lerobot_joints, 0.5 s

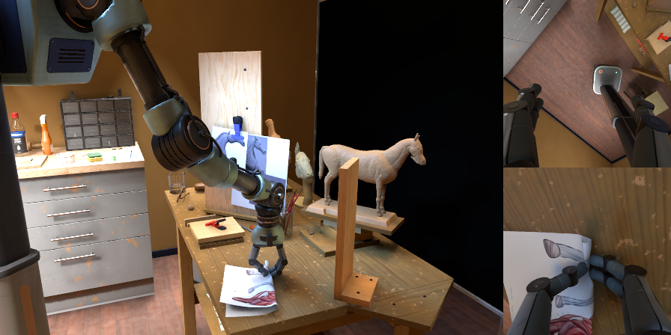R joints -3 27 61 31 -61 45, 339 -463 793, 0 0 -100, 50 -86 0, 0, tips 0 -7 140, 12 10 143, -12 10 143. L joints 14 125 137 -55 76 -51, 314 327 1377, 0 0 -100, 0 -100 0, 126, tips 0 75 145, 12 -74 147, -12 -74 147. Torso joints 939. Camera -561 -846 1353, 87 42 -25, 43 -90 -1
{"right_j1.pos": -2.9, "right_j2.pos": 26.8, "right_j3.pos": 60.8, "right_j4.pos": 31.0, "right_j5.pos": -61.2, "right_j6.pos": 45.2, "right_grip.pos": 0, "right_thumb_x.pos": 0.0, "right_thumb_y.pos": -7.3, "right_thumb_z.pos": 140.4, "right_index_x.pos": 11.5, "right_index_y.pos": 10.1, "right_index_z.pos": 143.3, "right_middle_x.pos": -11.5, "right_middle_y.pos": 10.4, "right_middle_z.pos": 143.3, "left_j1.pos": 13.8, "left_j2.pos": 125.0, "left_j3.pos": 137.5, "left_j4.pos": -55.2, "left_j5.pos": 75.6, "left_j6.pos": -51.4, "left_grip.pos": 100, "left_thumb_x.pos": 0.0, "left_thumb_y.pos": 75.2, "left_thumb_z.pos": 145.4, "left_index_x.pos": 11.5, "left_index_y.pos": -74.1, "left_index_z.pos": 146.5, "left_middle_x.pos": -11.5, "left_middle_y.pos": -74.1, "left_middle_z.pos": 146.5, "t1.pos": 939.1}

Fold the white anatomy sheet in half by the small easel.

{"right_j1.pos": -2.8, "right_j2.pos": 26.7, "right_j3.pos": 60.5, "right_j4.pos": 31.1, "right_j5.pos": -61.1, "right_j6.pos": 45.0, "right_grip.pos": 9, "right_thumb_x.pos": 0.0, "right_thumb_y.pos": -15.2, "right_thumb_z.pos": 145.1, "right_index_x.pos": 11.5, "right_index_y.pos": 14.9, "right_index_z.pos": 146.8, "right_middle_x.pos": -11.5, "right_middle_y.pos": 14.8, "right_middle_z.pos": 146.7, "left_j1.pos": 13.4, "left_j2.pos": 126.1, "left_j3.pos": 137.4, "left_j4.pos": -54.6, "left_j5.pos": 74.7, "left_j6.pos": -51.9, "left_grip.pos": 100, "left_thumb_x.pos": 0.0, "left_thumb_y.pos": 75.2, "left_thumb_z.pos": 145.4, "left_index_x.pos": 11.5, "left_index_y.pos": -74.1, "left_index_z.pos": 146.5, "left_middle_x.pos": -11.5, "left_middle_y.pos": -74.1, "left_middle_z.pos": 146.5, "t1.pos": 938.8}
